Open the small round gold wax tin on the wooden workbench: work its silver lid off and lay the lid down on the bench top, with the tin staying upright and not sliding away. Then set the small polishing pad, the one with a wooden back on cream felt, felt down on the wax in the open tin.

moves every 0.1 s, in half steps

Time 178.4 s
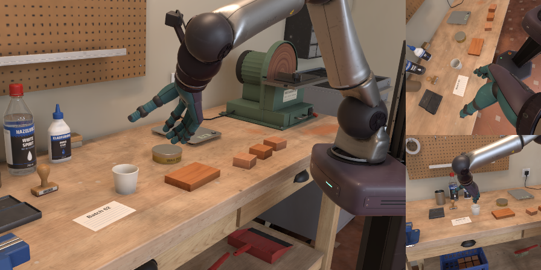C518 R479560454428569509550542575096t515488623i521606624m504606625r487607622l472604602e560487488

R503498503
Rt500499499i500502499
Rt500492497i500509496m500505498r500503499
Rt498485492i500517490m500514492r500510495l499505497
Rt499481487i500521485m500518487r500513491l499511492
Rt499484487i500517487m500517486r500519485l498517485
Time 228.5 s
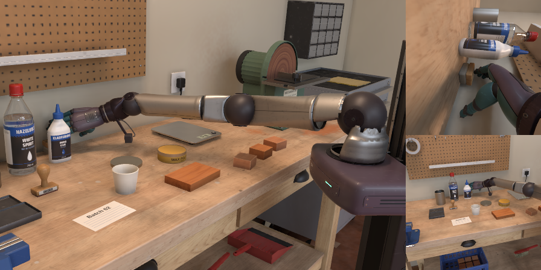C518 R397611581429557541441485420096t515488623i521606624m504606626r488606621l472604602e533577558

hold
R501498499500500500500
Ri501500500
hold
hold
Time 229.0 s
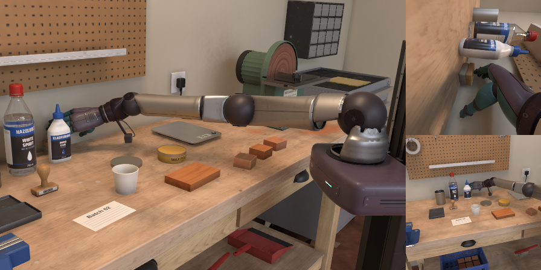C518 R397611581429557541442484420096t515488623i521605624m504606626r488606621l472604602e533577557

R503500497
Ri501501500
R503502500
R503502500
R509502502i501501500
R516502509
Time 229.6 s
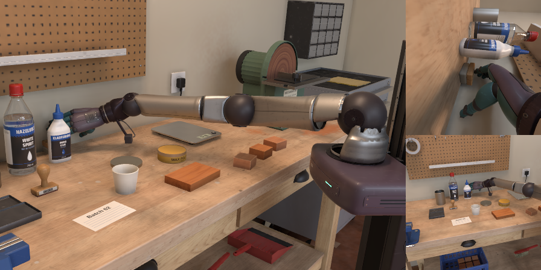C518 R398611581429557541441484420096t515488623i520607624m504606626r488606621l472604602e533577557

R526502516
R533500523
R538500527i502498501
R539500531
R539500531
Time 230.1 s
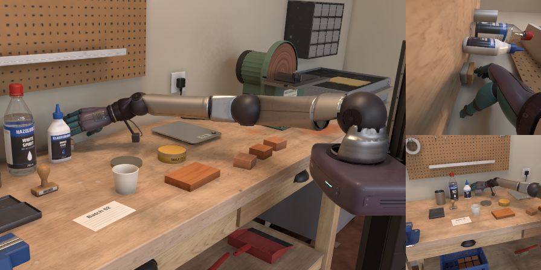C518 R403611585429557541441484420096t515488623i521608623m504606626r488606621l472604602e539578564

R539500531i502497501
R539500528
R538500527i502496502
R533500523
R528500520i502495502
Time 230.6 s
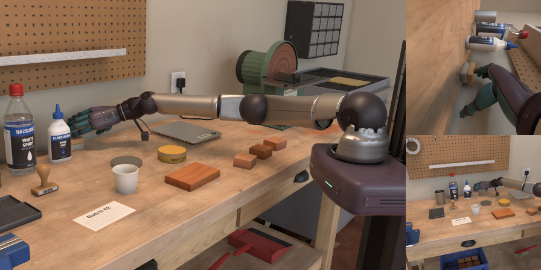C518 R410611590429557541441484421096t515488623i521606624m504606626r488606621l472604602e546578570

Ri502495502
R512500508
hold
hold
Ri503496501
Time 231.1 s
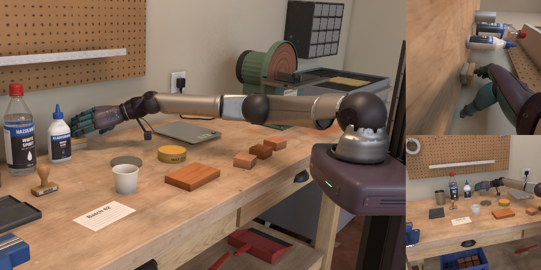C518 R411611592429557541442484421096t515488623i521606624m504606626r488606621l472604602e548579572

hold
R503498500t500504502i501493502m500495500r500494500l500496502
R500488497503500497500t500509502i500495501l500493504e496498496
R495478490503500494500t500509501i500497500m500496500r500495500e488484495
R485476475505500488500t500505501m500496500r500495500e477464487
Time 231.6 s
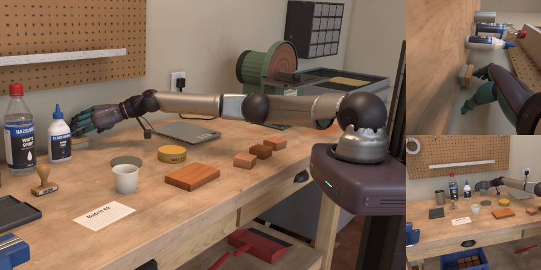C518 R411610591429558541441485420088t515496624i520596627m504601625r488600621l472598606e548578572

R476478459509500484500i501502499m500496500e462448479
R471484446510502480500m500496500e452442469
R468488443512502478500i500507498e446448458
R473504453509502481500i500508498
R480520465507502487500
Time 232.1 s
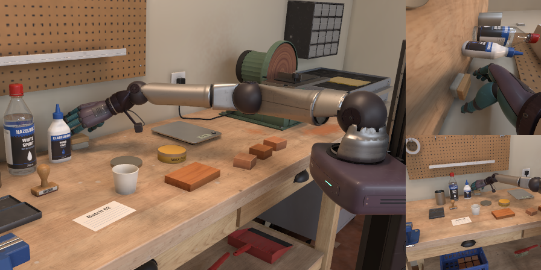C518 R405609582437563545440498420087t515497625i521601626m504597625r488597621l472597606e540569566

R491534478t500508501i500498500m500497500
R497536486501500496500t500501499i500498500m500499500
R500528494t500499499i500496500m500501500
R501516496t500501500i500499500m500499500
Rt500498500i500498500m500501500
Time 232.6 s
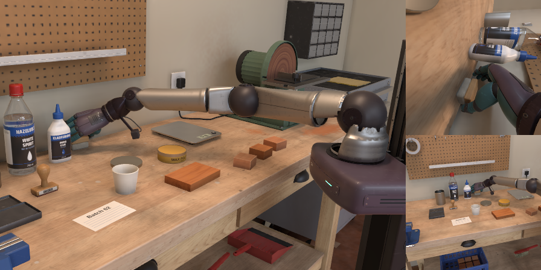C518 R404614580439565546440500420082t515500625i521598626m504595625r488597621l472597606e537571563

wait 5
R503498500
hold
hold
hold
Rt500504500i500497500m500495500r500494500l500496502
hold
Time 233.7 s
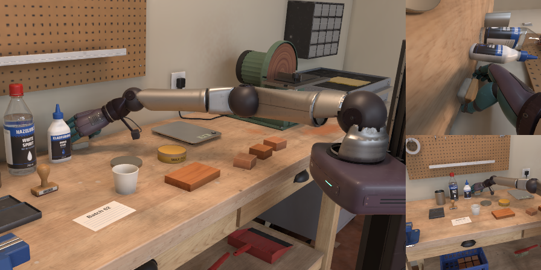C518 R404615581439565546440500420079t515500625i521594626m504594625r488593621l472595607e537571563

Ri500497500m500495500r500495500l500496502
Rt500503500i500497500m500495500r500494500l500496502
Rt500503500m500495500l500496501
Rt500503500i500497500m500495500r500495500l500496501
Rt500503500m500495500r500495500l500494500
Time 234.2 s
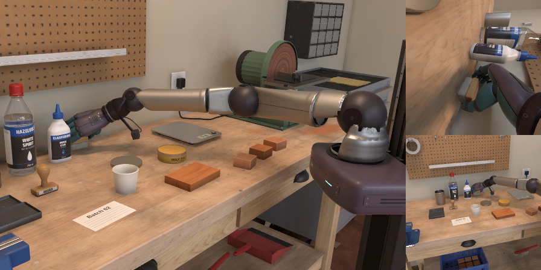C518 R404615581439565546440500420069t515504625i520590626m504586626r488585621l472588609e537571563

Rt500503500i501497500m500495500r500495500l500494500
Rt500503500m500495500r500495500l500495500
Rt500503500i500497500m500495500r500495500l500495500
Rt500504500i500497500m500495500r500495500l500494500
Rt500499500i500497500m500500499r500495500l500495500
